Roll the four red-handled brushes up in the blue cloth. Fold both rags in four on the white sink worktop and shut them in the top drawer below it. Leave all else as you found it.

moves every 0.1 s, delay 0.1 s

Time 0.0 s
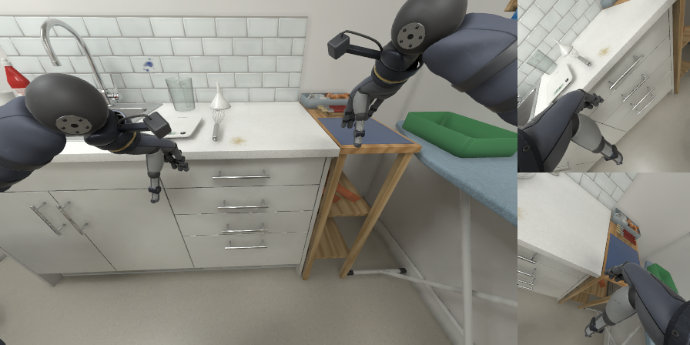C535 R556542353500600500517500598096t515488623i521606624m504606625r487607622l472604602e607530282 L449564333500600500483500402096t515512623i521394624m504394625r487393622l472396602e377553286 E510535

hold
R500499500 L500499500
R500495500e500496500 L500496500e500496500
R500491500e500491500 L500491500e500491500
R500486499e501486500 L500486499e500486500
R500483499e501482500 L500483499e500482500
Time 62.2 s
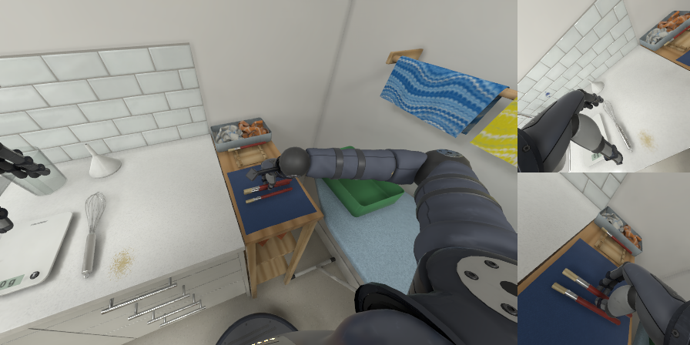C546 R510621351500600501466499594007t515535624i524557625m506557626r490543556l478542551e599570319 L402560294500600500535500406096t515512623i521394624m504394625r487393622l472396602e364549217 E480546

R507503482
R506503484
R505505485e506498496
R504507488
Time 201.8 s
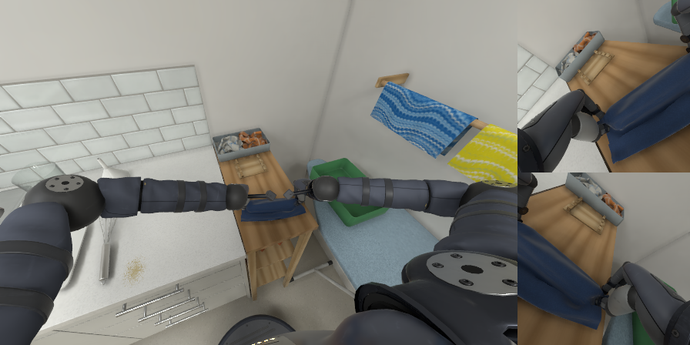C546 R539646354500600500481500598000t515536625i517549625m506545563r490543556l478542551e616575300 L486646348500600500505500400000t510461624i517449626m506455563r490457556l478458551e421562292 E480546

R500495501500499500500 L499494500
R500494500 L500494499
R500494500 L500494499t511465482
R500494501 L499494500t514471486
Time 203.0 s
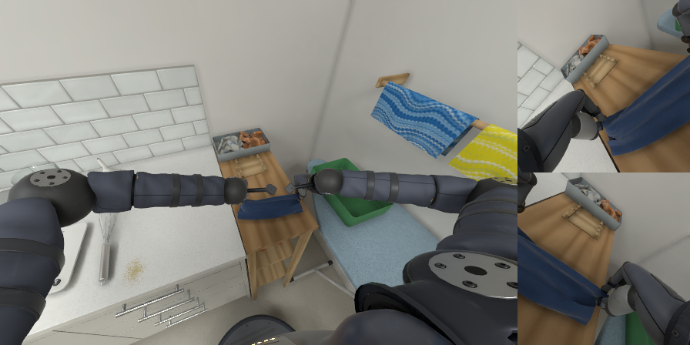C546 R539640355500600500479500598000t515536625i517549625m506545563r490543556l478542551e617572300 L486640348500600500507500400000t504448619i519463620m506454563r490457556l478458551e420559292 E480546

hold
R500500500
R499498501 L499498499500499501500
R499497502500499500500 L499496499500498501500
R498496503500498500500 L499495500500498500500
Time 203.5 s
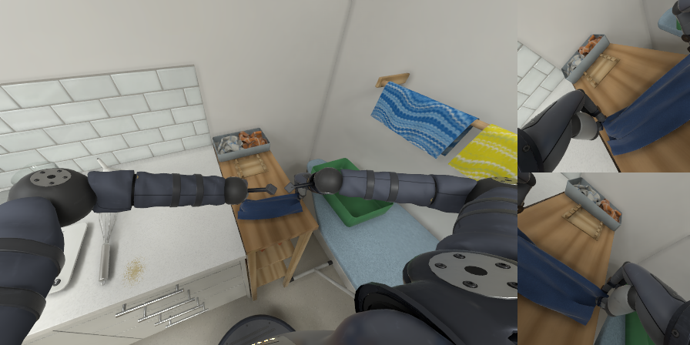C546 R538640355500600500479500598000t515536625i517549625m506545563r490543556l478542551e617572300 L486639348499600500508500400000t504448619i519463620m506454563r490457556l478458551e420559292 E480546

R498495504500497500500 L499495500500498500500
R498494505500497500500 L498495499500497500500
R498494505500497500500 L499495499500497500500
R497493505500497500500 L499494499500497500500e502494501
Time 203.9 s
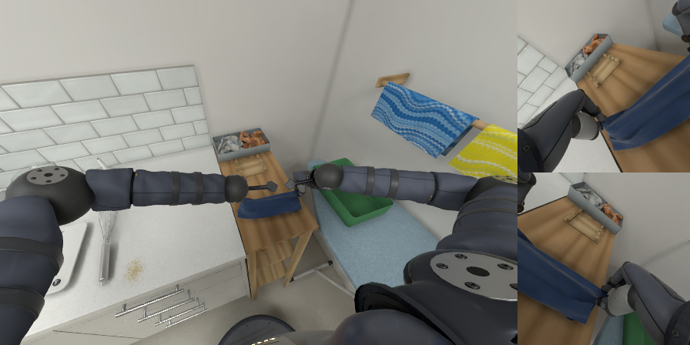C546 R538638357500600500475500597000t515536625i517549625m506545563r490543556l478542551e616572301 L485637347500600500512500401000t504448619i519463620m506454563r490457556l478458551e420558292 E480546

R496493505500497500500 L499493499500497500500
R497493506500497500500 L498493499500497500500
R497493505500497500500 L498493500500497500500
R497493505500497500500 L498494500500497500500
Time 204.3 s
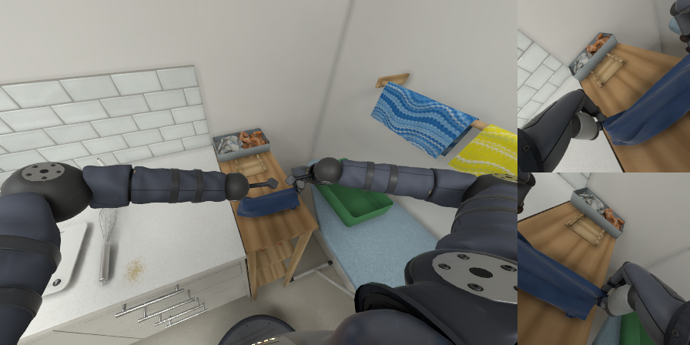C546 R536635360500600500470500595000t515536625i517549625m506545563r490543556l478542551e616571302 L485634347500600500516500401000t504448619i519463620m506454563r490457556l478458551e420555292 E480546

R497494505500497500500 L499494499500497500500
R498494504500497500500 L499494499500497500500
R498495503500497500500 L499495500499497500500
R498495503500498500500 L499496499499498500500
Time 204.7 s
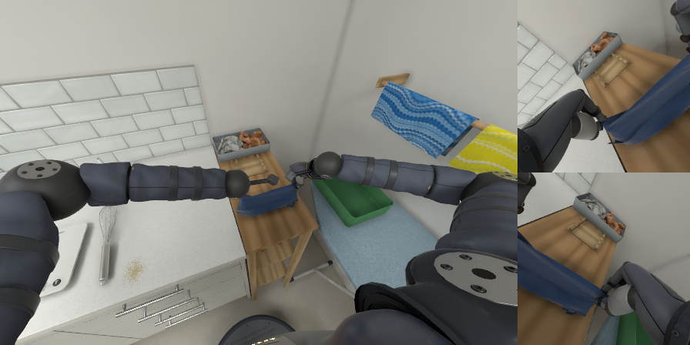C546 R535632361500600500467500594000t515536625i517549625m506545563r490543556l478542551e615571302 L484632347500600500520500402000t504448619i519463620m506454563r490457556l478458551e420555292 E480546

R498496503500498500500 L499496499500498500500
hold
R500499501
L500500500
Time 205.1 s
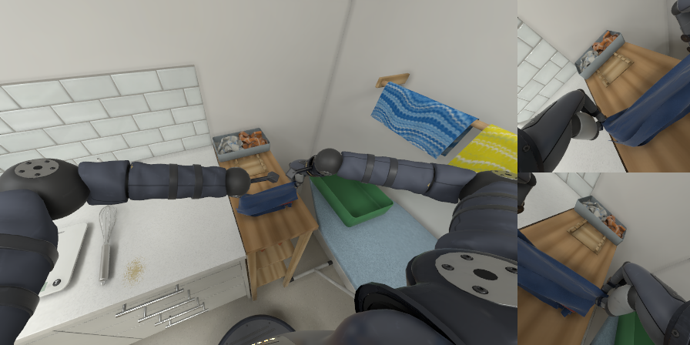C546 R535631362500600500464500593000t515536625i517549625m506545563r490543556l478542551e615571303 L484631347500600500523500403000t504448619i519463620m506454563r490457556l478458551e420554292 E480546

hold
hold
hold
hold
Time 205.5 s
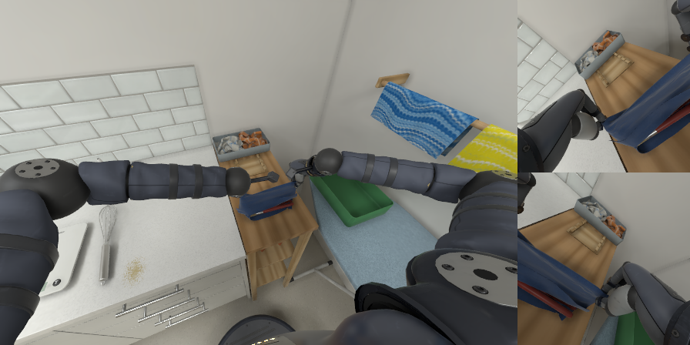C546 R535631363500600500464500593000t515536625i517549625m506545563r490543556l478542551e615570303 L484631347500600500523500403000t504448619i519463620m506454563r490457556l478458551e420554292 E480546

hold
hold
hold
hold
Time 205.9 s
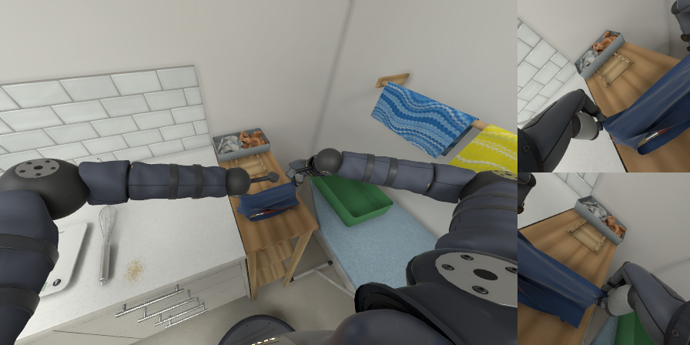C546 R535631363500600500464500593000t515536625i517549625m506545563r490543556l478542551e615570303 L484631347500600500523500403000t504448619i519463620m506454563r490457556l478458551e420554292 E480546

hold
hold
hold
R498502502499500500500 L499502502
R497504505498500500500 L498504505499500500500
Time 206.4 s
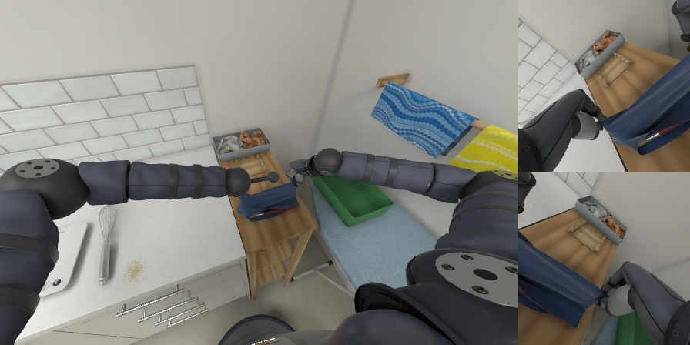C546 R535631363500600500464500593000t515536625i517549625m506545563r490543556l478542551e615570303 L484631347500600500523500403000t504448619i519464620m506454563r490457556l478458551e420554292 E480546

R497505507498500499500 L497505507498500499500
R497505508498500499500 L497505508498500499500
R496506507498500499500 L496505508498501499500
R497506507498500499500 L497506508498501499500
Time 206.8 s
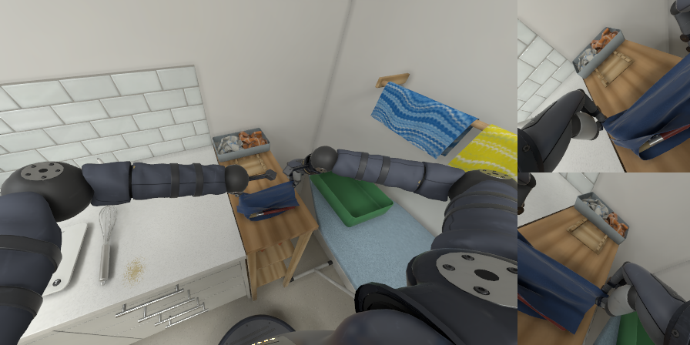C546 R533634366501600496464504593000t515536625i517549625m506545563r490543556l478542551e612573306 L483634350501600496522496403000t504448619i519464620m506454563r490457556l478458551e420556292 E480546

R497508507497500499500 L497508507497500499500
R497510507496500499500 L498510506496500499500e504504501
R497512506495500498500 L498511507495500499500e505504501
R499512505495500498500 L498511506495500499500
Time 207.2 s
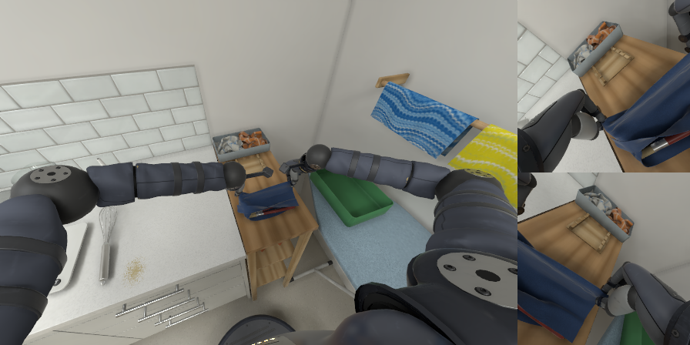C546 R532637368503600491465509593000t515536625i517549625m506545563r490543556l478542551e609575308 L482637353502600492522491403000t504448619i519464619m506454563r490457556l478458551e421558292 E480546

R500509500495500498500 L500510500495500499500
R502507493495500498500 L502508494495500499500
R503505489495500498500 L503506490495500499500
R504505488496500498500 L504505488495500499500
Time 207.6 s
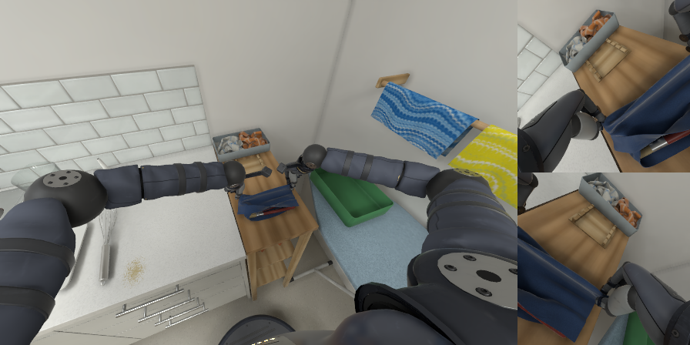C546 R533642366506598483465519592000t515536625i517549625m506545563r490543556l478542551e606576310 L482642351504598483521482404000t504448619i519464619m506454563r490457556l478458551e423561293 E480546

R504503488498500499500 L504503488
R504501488 L504501488
R504500489 L503500488
R504500489 L503500489
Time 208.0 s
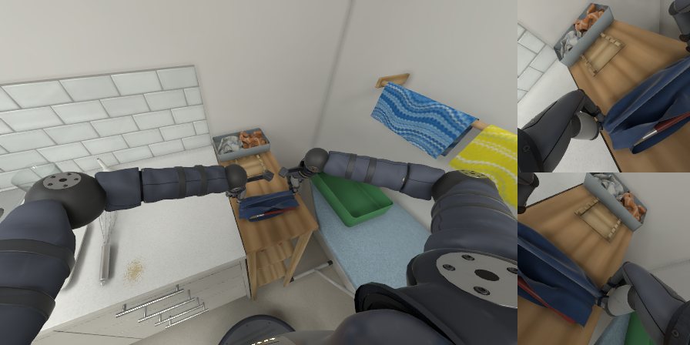C546 R534642362507598481465520592000t515536625i517549625m506545563r490543556l478542551e608576308 L484642347504598480521480404000t504448619i519464619m506454563r490457556l478458551e423562292 E480546

R504500490499500500500 L503500490499500500500
R503500491 L503500491e501496501
R503500493 L504500492
R502500493 L503500493
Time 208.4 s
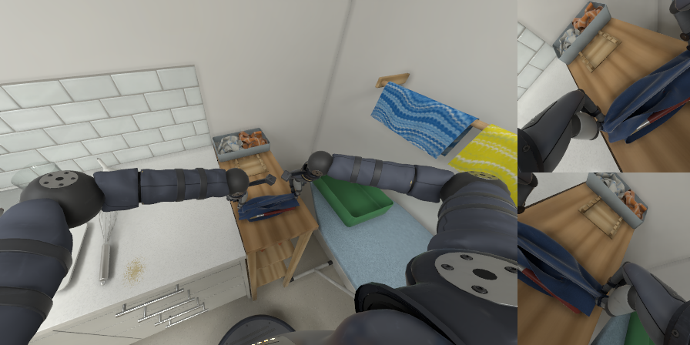C546 R536642358507598480465521591000t515536625i517549625m506545563r490543556l478542551e611575306 L485642343504598480521479405000t504448619i519464619m506454563r490457556l478458551e422560292 E480546

hold
R501500498 L500500498
hold
hold
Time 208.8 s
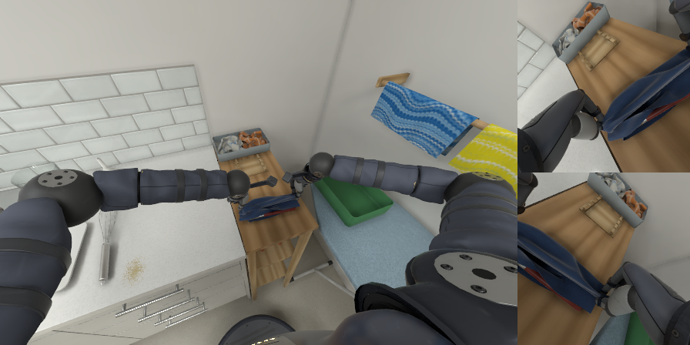C546 R537642356507598480465521591000t515536625i517549625m506545563r490543556l478542551e612574306 L486642341504598480521479405000t504448619i519464619m506454563r490457556l478458551e422560292 E480546

hold
hold
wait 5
R499500502502500500500 L499500502502500500500
R497500505503500501500 L497501505503500500500
